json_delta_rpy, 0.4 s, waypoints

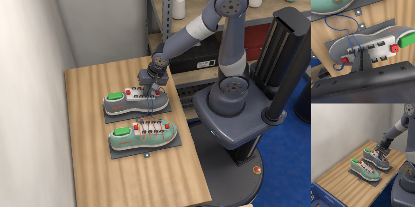R 343 -175 115, 28 -8 -96, 92 -27 29, 4. Base. Camera 706 562 1239, -27 -49 -83, -88 48 0

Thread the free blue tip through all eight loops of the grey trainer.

{"arm": {"position": {"x": -3.5, "y": -14.3, "z": -0.2}, "grip": 0.00}}
